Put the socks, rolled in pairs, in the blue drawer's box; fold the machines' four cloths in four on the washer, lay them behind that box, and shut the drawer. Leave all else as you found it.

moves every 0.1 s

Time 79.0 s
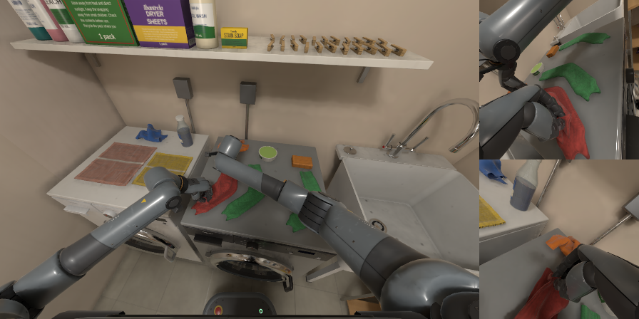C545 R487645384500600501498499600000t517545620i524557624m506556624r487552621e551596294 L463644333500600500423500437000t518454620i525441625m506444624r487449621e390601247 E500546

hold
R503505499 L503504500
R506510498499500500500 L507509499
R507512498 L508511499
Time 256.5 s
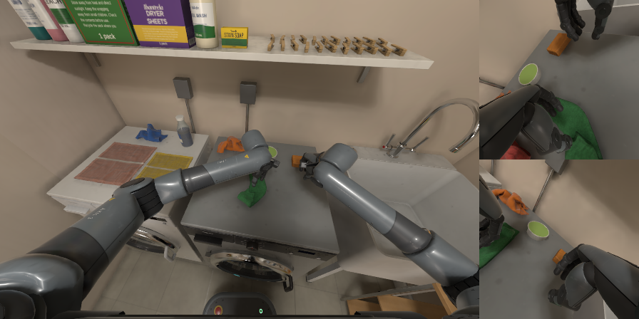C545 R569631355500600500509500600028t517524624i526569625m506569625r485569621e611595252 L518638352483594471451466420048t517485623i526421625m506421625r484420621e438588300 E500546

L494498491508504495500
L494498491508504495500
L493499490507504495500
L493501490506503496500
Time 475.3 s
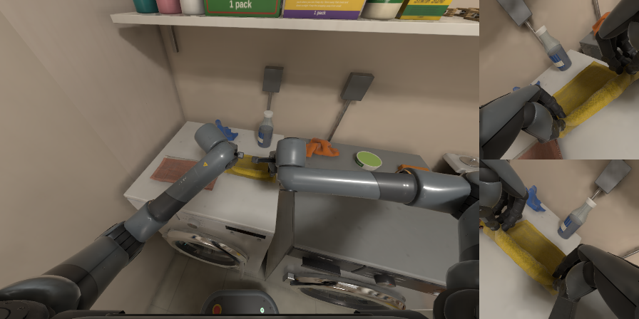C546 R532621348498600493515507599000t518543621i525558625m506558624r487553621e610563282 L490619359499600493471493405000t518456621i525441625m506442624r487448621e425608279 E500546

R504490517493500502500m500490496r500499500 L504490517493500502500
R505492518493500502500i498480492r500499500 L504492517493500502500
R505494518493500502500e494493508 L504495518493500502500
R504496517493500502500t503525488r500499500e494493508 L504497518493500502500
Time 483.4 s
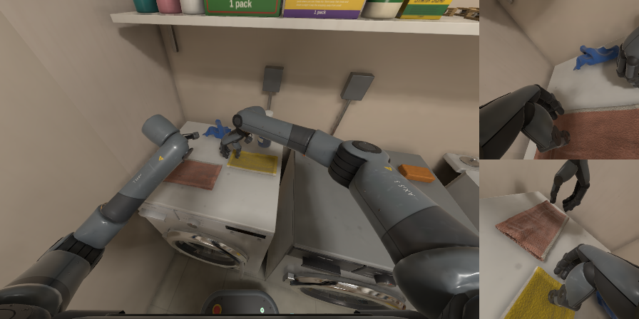C546 R491630380510599497404510525031t516523624i526570625m506571625r485571621e564566308 L440613364500600500534500406031t516477623i526429625m506429624r485429621e405603271 E500546

R501509500
R501506500
R500504500
R500504500
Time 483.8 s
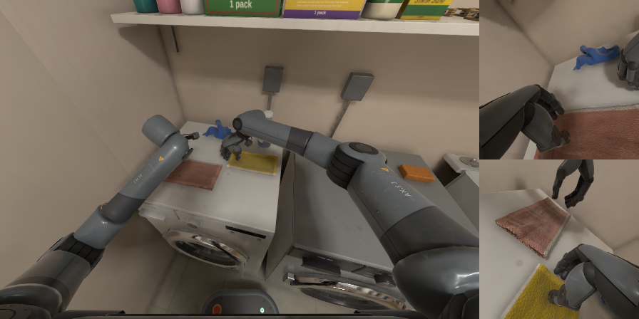C546 R492634380510599497404510525031t516523624i526570625m506571625r485571621e563567308 L440613364500600500534500406031t516477623i526429625m506429624r485429621e405603271 E500546

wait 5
R501501500
hold
hold
hold
R500502500t501499499
R500503500
hold
R501503500
hold
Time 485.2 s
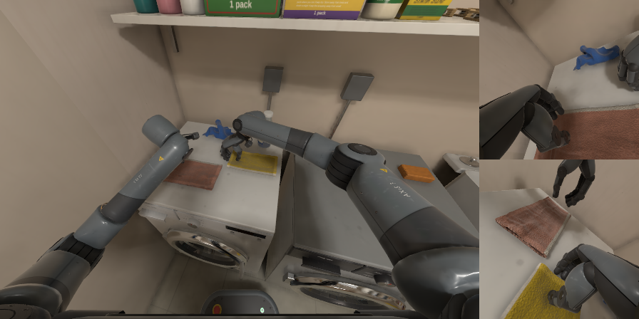C546 R492634380509600497404510525031t517523623i526570625m506571625r485571621e563567308 L440613364500600500534500406031t516477623i526429625m506429624r485429621e405603271 E500546

Rt500500501i500501500
hold
R501503500500500499500
R500504500499500496500
R500504500498500494500t500502500i500499500m500498500r500498500
R501504500499500495500t500504500i500498500m500499500r501494500
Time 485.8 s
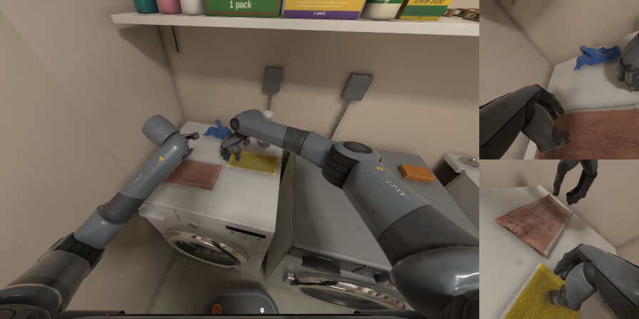C545 R492634380513599496404514525031t517523624i526570624m506570625r485570621e560567308 L440613364500600500534500406031t516477623i526429625m506429624r485429621e405603271 E500546

R502505500499500497500t501510498i500495499m500497499
R504505499499500498500t501518495i499490498m500495498
R505505499t502525491i499485496m500492497r500498500
R504503499500500498500t502524491i499486496m500492498r500498500
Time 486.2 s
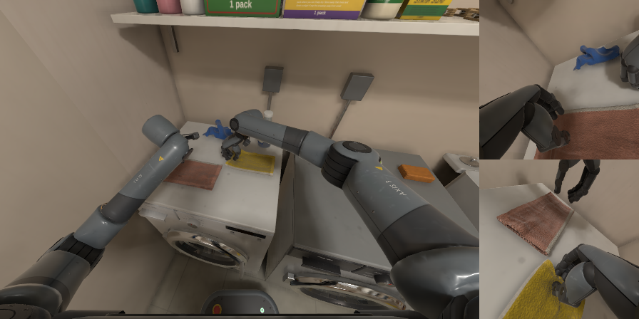C546 R493635380516599495405517525006t518540619i525561622m506564622r486565621e560566308 L440613364500600500534500406031t516477623i526429625m506429624r485429621e405603271 E500546

R502502499500500498500t502518493i499489497m500493499r500497500 L500500500
R502502499i499489497m500494499r500497500
R503502500t502516493i499488496m500493498r500496500
R504502500499500498500t502517493i499487496m500493498r500496500
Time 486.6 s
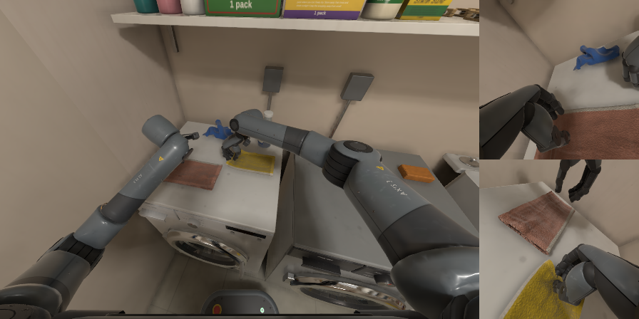C546 R494635380518598495405518525003t518542620i525561623m506562623r486561621e561566308 L440613364500600500534500406031t516477623i526429625m506429624r485429621e405603271 E500546

Ri499486496m500493498
R503502499t503518492m500492498r500498500
R503502499500500499500t503519491i499485494r500498500
R504502500500500498500t503520490i499484494m500491497r500498500
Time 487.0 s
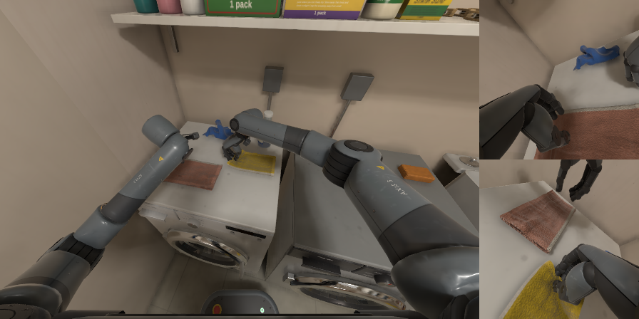C546 R494634379519598495405520525002t517542620i525560624m506560624r486558621e561566308 L440613364500600500534500406031t516477623i526429625m506429624r485429621e405603271 E500546

R504502500t503521490r500498500
hold
R503502499499500499500r500498500
Rt503522490i499484494m500491497
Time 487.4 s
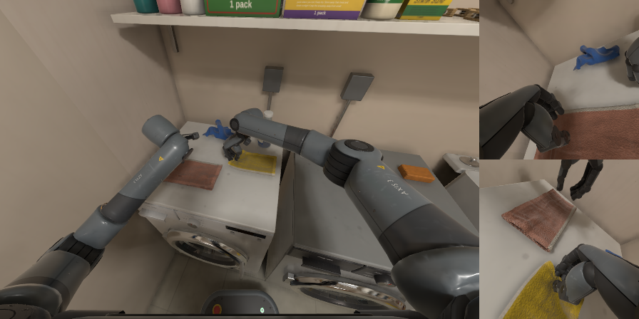C546 R495634379521598494405521524002t517542620i525559624m506560624r487556621e561565308 L440613364500600500534500406031t516477623i526429625m506429624r485429621e405603271 E500546

hold
Ri499483494
Rt503523489m500490496r500499500
hold
Ri499483493r500499500
Ri499482493
hold
R502502500r500499500
R505497499t503524489m500490496
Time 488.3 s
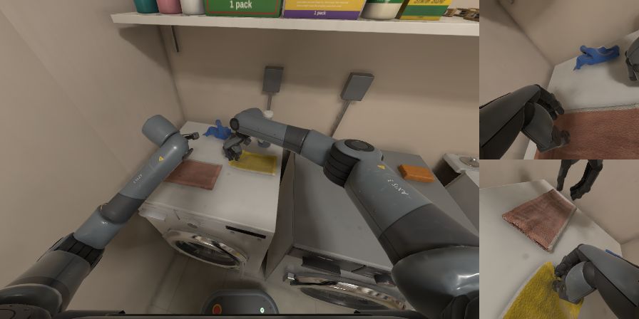C546 R496634379521598494405522524001t517541621i525559624m506559624r487554621e561565308 L440613364500600500534500406031t516477623i526429625m506429624r485429621e405603271 E500546

R509492498
R510488498
R511486497501500501500t504525488i498482492m500489495r500499499
R511485496501500504500
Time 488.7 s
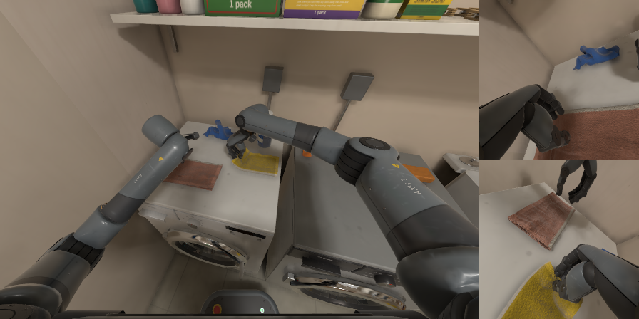C546 R500629378520598495405520525001t517542621i525559625m506559625r487553621e567563308 L440613364500600500534500406031t516477623i526429625m506429624r485429621e405603271 E500546

R513485496502500507500
R514486497502500509500
R515485497502500509500e527496492
R514486496502500509500
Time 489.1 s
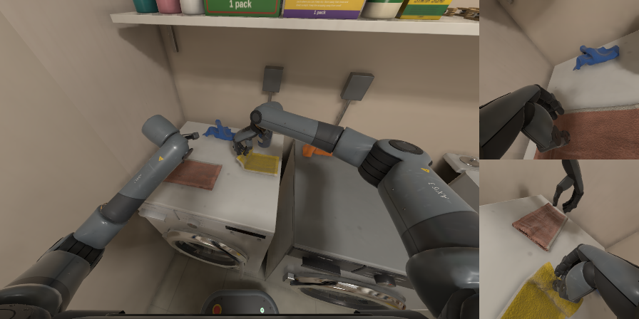C546 R506622376507600499403507525000t517542621i525559625m506559625r487553621e579563304 L440613364500600500534500406031t516477623i526429625m506429624r485429621e405603271 E500546

R513488496502500509500
R509493498501500506500m500489495
hold
hold
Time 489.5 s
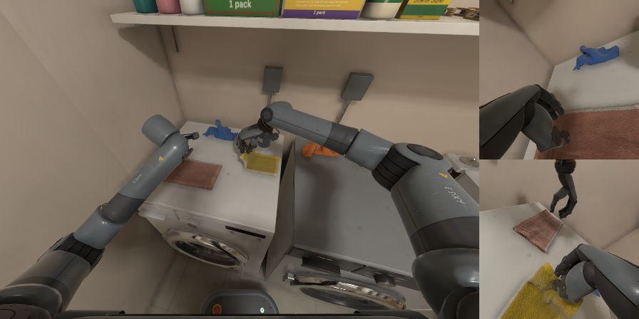C546 R508620376500600500403500525000t517542621i525559625m506559625r487553621e585563302 L440613364500600500534500406031t516477623i526429625m506429624r485429621e405603271 E500546

hold
hold
hold
hold
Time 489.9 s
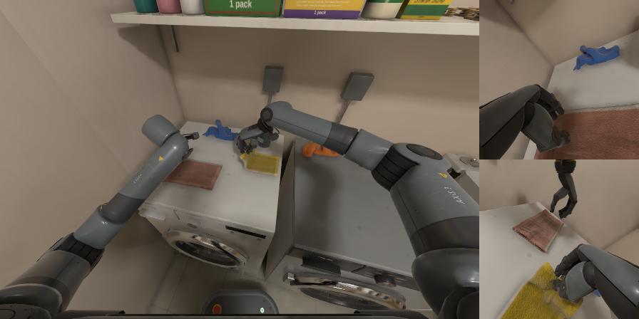C546 R508620376500600500403500525000t517542621i525559625m506559625r487553621e585563302 L440613364500600500534500406031t516477623i526429625m506429624r485429621e405603271 E500546

R507495498501500504500
R514491496502500509500
R517491495502500511500
R517492496503500511500
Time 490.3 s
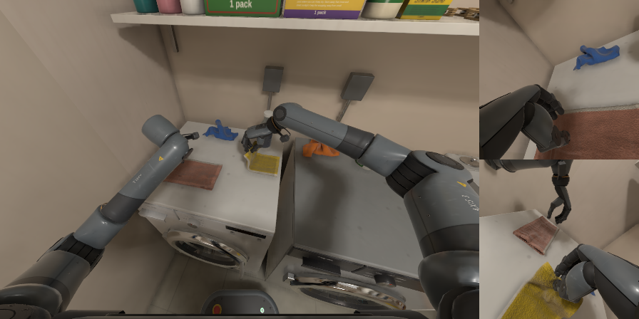C546 R513617374487599503404487525000t517542621i525559625m506559625r487553621e592564298 L440613364500600500534500406031t516477623i526429625m506429624r485429621e405603271 E500546

R517495496503500510500
R516498496502500510500
R515501496502499510500i498481492
R516503497502500510500
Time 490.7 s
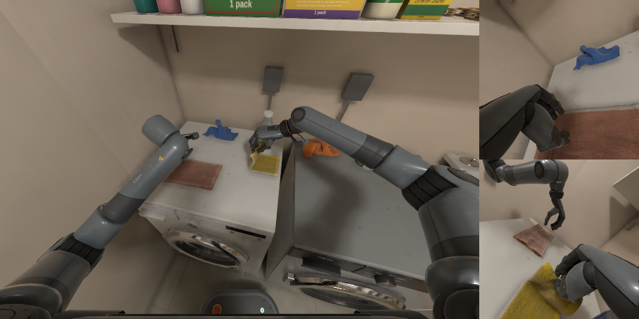C546 R520616373473596507407472524000t517543621i525559625m506559625r487553621e600569291 L440613364500600500534500406031t516477623i526429625m506429624r485429621e405603271 E500546

R516506497502500510500r500499500
R515508496503500510500
R515509496503500510500
R514510497502500509500
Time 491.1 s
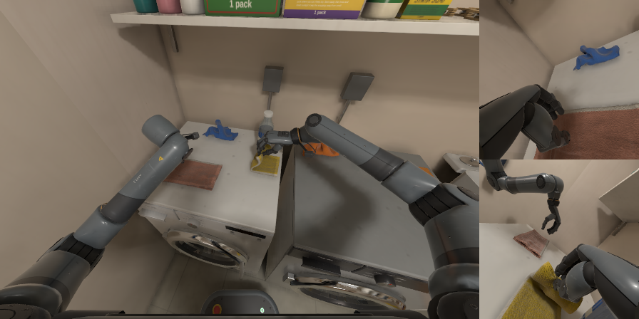C546 R526619371458590511413457523000t517543621i525559625m506560625r487552621e604575284 L440613364500600500534500406031t516477623i526429625m506429624r485429621e405603271 E500546

R513512497501500507500m500488495e503510492
R512513497501500504500
R511512498
R510512498
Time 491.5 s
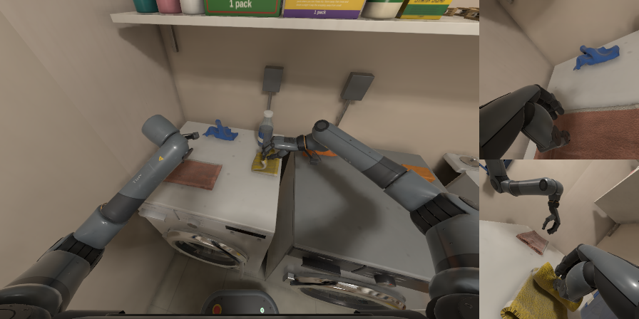C546 R531625370454588512415452522000t517543621i525559625m506559626r487552621e605579281 L440613364500600500534500406031t516477623i526429625m506429624r485429621e405603271 E500546

R510511498
R508510498
R505507498
hold
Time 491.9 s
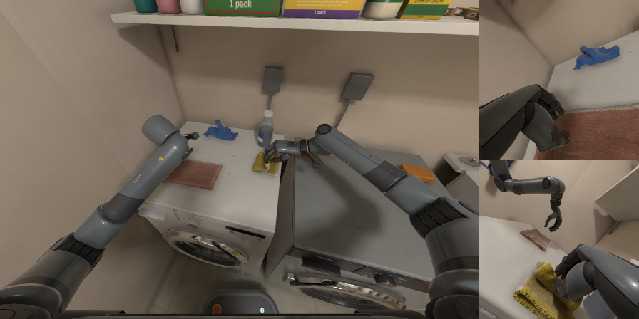C546 R534628369454588512415452522000t517543621i525559625m506559626r487552621e605581280 L440613364500600500534500406031t516477623i526429625m506429624r485429621e405603271 E500546

hold
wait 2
R502500500
R504500499
R505500499
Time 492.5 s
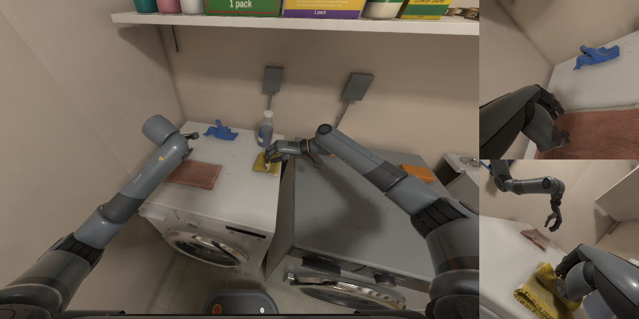C546 R535628369454588512415453522000t517543621i525559625m506559626r487552621e605581279 L440613364500600500534500406031t516477623i526429625m506429624r485429621e405603271 E500546

R504499499
R504499499499500497500t502516493i499485494m500491496r500502500
R503499498498500493500t501502500i500494498m500496498r500506500
R503498499498500492500t500486502i501505500m500506499r499513500
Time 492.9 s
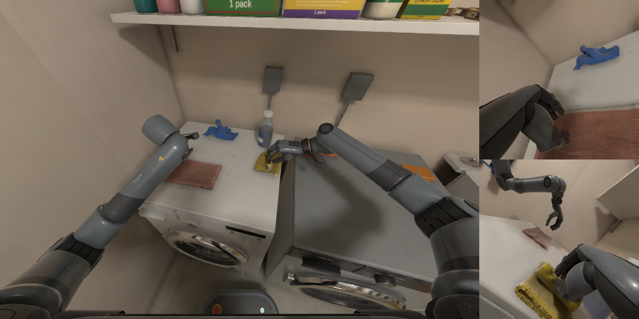C546 R537628368459590510413457523000t517543621i525559625m506559626r487554621e606579279 L440613364500600500534500406031t516477623i526429625m506429624r485429621e405603271 E500546

R503498499498500493500t500481502i501510500m500510499r499510500
R504499499498500494500t500480502i501511500m500511499r499510500
R504499499499500494500t500495501i500502500m500501500r500501500
R506499498498500493500t500497500i500502500m500502500r500505500
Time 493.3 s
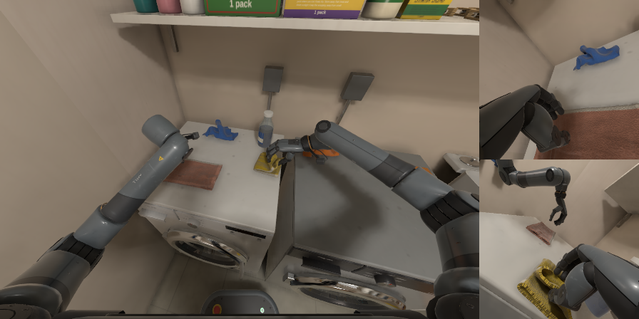C546 R539628368468594508409467524029t517524624i526569625m506569624r486566621e607575280 L440613364500600500534500406031t516477623i526429625m506429624r485429621e405603271 E500546

R509498497498500492500t500499500i500502500m500502500r500505500
R510499497498499491500e504485501
R511497496498500492500
R513490495498500493500
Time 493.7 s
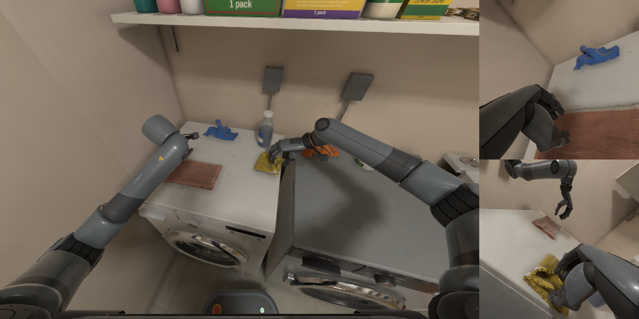C546 R544627367480598505405479525031t517523624i526571625m506571624r485570621e609569281 L440613364500600500534500406031t516477623i526429625m506429624r485429621e405603271 E500546

R513484492498501493500
R510481488498506495500
R506480485497511497500
R504480484497514497500
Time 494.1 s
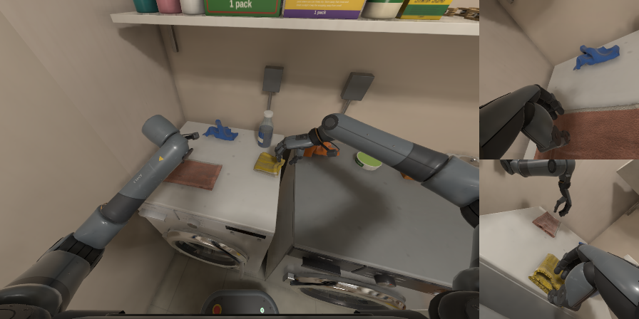C546 R548619362488599503407487533031t517523624i526571625m506571624r485571621e615562276 L440613364500600500534500406031t516477623i526429625m506429624r485429621e405603271 E500546

R504482485498513497500
R502489490498508499500
hold
hold
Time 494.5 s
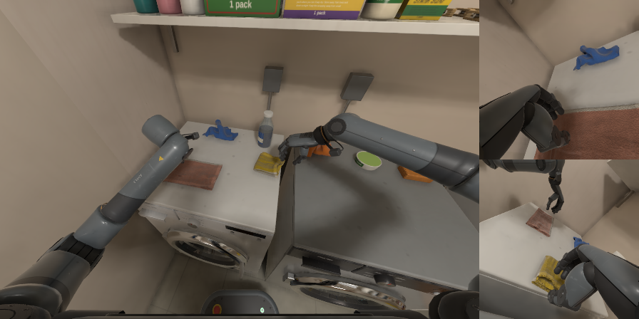C545 R550614358490600502411491546031t517523624i526571625m506571624r485571621e618556271 L440613364500600500534500406031t516477623i526429625m506429624r485429621e405603271 E500546

hold
L500499500
R500495499e500494500 L500495499e497493500
R500487500e500486500 L500487499e497486500
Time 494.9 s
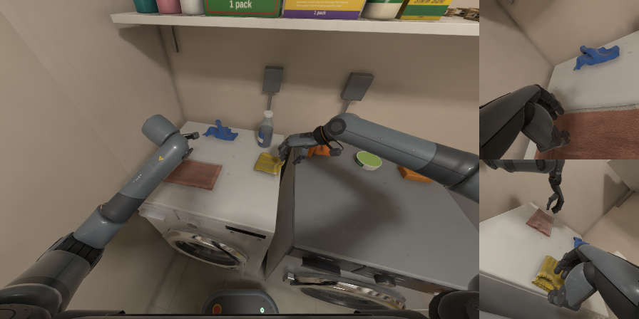C546 R549614358490600502411491545031t517523624i526571625m506571624r485571621e618556271 L440613364500600500534500406031t516477623i526429625m506429624r485429621e404603271 E500546

R500479500e500480500 L500480500e500481501
R500475500e500478499 L500475500e501479502
R500476500e500478499 L500476500e500479501
R500478500e500479500 L500478500e500480500
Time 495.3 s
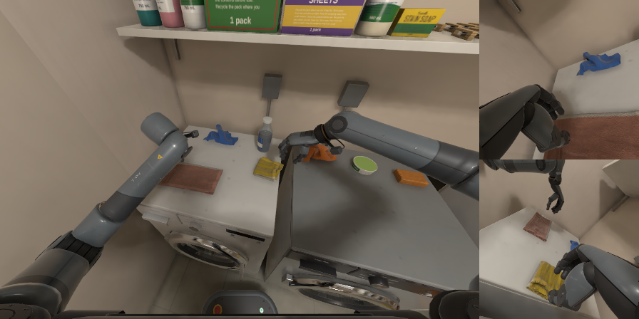C546 R550612358490600502411490545031t517523624i526571625m506571624r485571621e618555271 L440611364500600500534500406031t516477623i526429625m506429624r485429621e404602272 E500546

R500480500e500480499 L500480500e500480500
R500481500e500481499 L500481500e500480499
R500485499e500482500 L500485500e499481497
Re500488500 Le499488497
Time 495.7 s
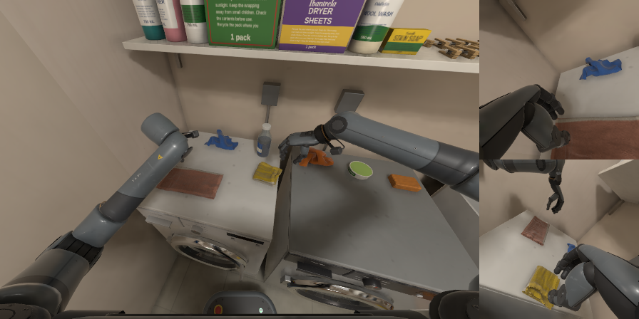C546 R550613358490600502411491545031t517523624i526571625m506571624r485571621e618556271 L440612364500600500534500406031t516477623i526429625m506429624r485429621e404603271 E500546

R500499500
hold
L500499500
hold
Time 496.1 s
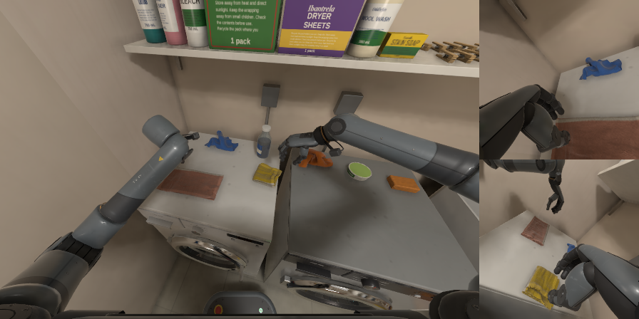C546 R550614358490600502411491545031t517523624i526571625m506571624r485571621e618556271 L440613364500600500534500406031t516477623i526429625m506429624r485429621e404603271 E500546

L501500499
L508507497501495501500
L516514495502490501500
L520518494503487501500
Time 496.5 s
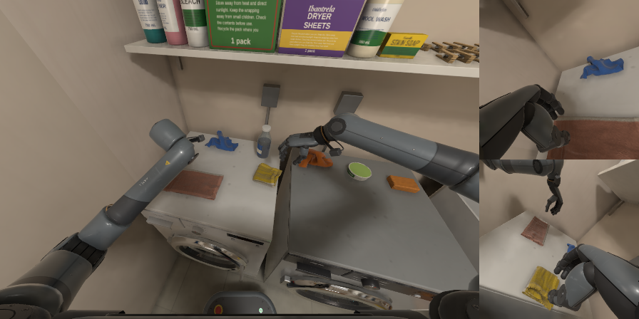C546 R550614358490600502411491545031t517523624i526571625m506571624r485571621e618556271 L444616363499600501541501409031t516477623i526429625m506429624r485429621e407605271 E500546

R500500500 L521519493503487502500
L521519493503487502500
L520518493503487501500
L520518493503487501500
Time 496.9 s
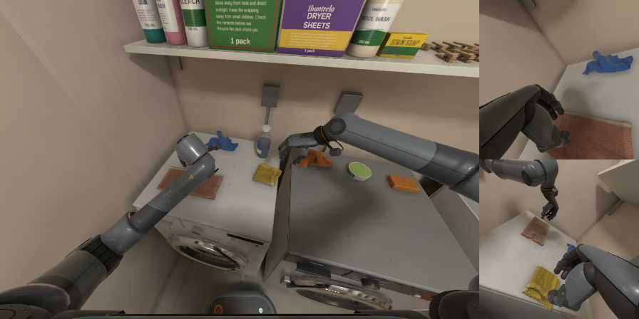C546 R549614358490600502411491545031t517523624i526571625m506571624r485571621e618556271 L453624360497600506559506419031t516477623i526429625m506429624r485429621e415609271 E500546

L520518494503487501500
L519517494503487501500
L518517494503488501500
L517517494503488500500
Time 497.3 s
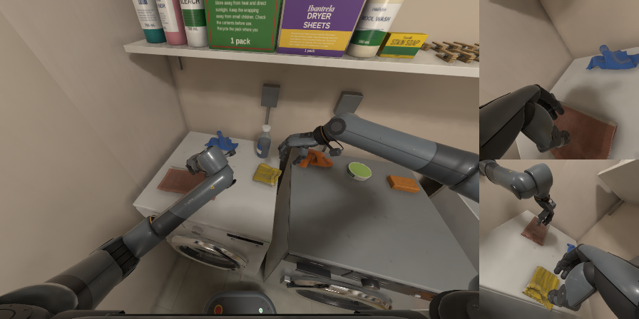C546 R549614358490600502411491545031t517523624i526571625m506571624r485571621e618556271 L461632357494599509573511433031t516477623i526429625m506429624r485429621e424613271 E500546

L517517495503487499500
L516517495503487500500
L517517495503488500500
L517517495503487500500e520502502
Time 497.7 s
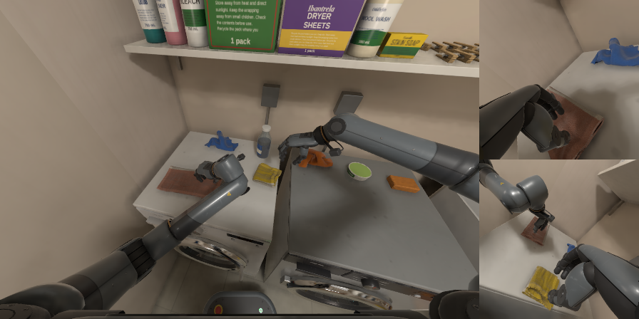C546 R549614358490600502411491545031t517523624i526571625m506571624r485571621e618556271 L467639356492599512584513447031t516477623i526429625m506429624r485429621e433615271 E500546

L516516495503488499500
L510509497502492499500
hold
L500500500500500500500
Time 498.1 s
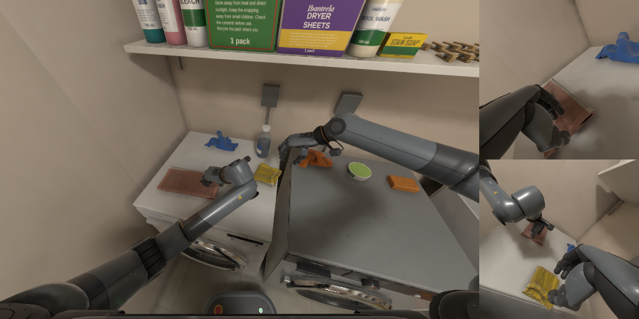C546 R549614358490600502411491545031t517523624i526571625m506571624r485571621e618556271 L473644354491599515591514460031t516477623i526429625m506429624r485429621e439616272 E500546

hold
hold
L498504502
L497509503
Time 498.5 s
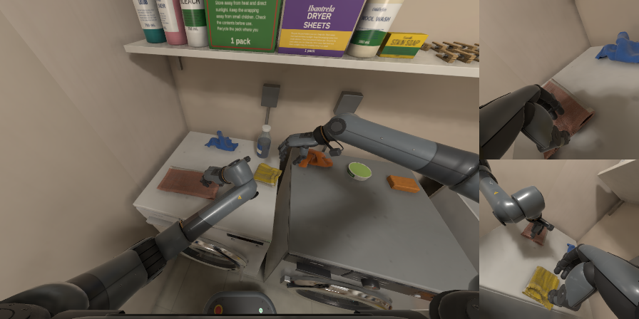C546 R549614358490600502411491545031t517523624i526571625m506571624r485571621e618556271 L473645354491599515590514460031t516477623i526429625m506429624r485429621e439616272 E500546

L496511503
L496510503
L497508503
L499507501
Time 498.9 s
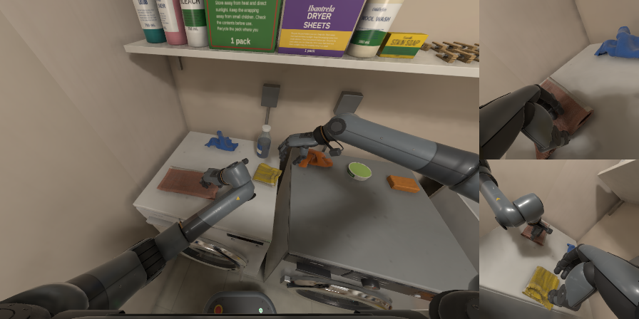C546 R549614358490600502411491545031t517523624i526571625m506571624r485571621e618556271 L471649356491599515590514460031t516477623i526429625m506429624r485429621e439616271 E500546

L500506500
L501505499
L500503499
hold
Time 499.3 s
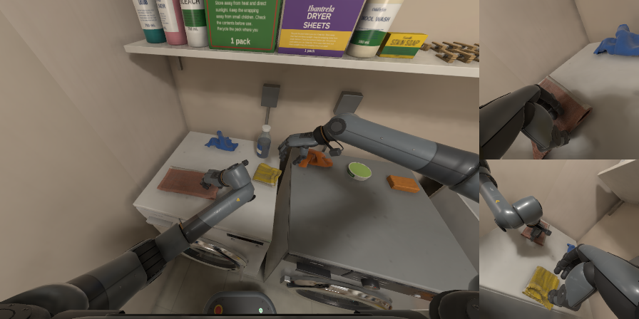C546 R549614358490600502411491545031t517523624i526571625m506571624r485571621e618556271 L471651356491599515590514459031t517477623i526429625m506429624r485429621e439616271 E500546

hold
L500503500500500502500
L500504500501500503500t500499500i500502500m500502500r500502500
L499503500t501495500i500503500m500501500r500506500
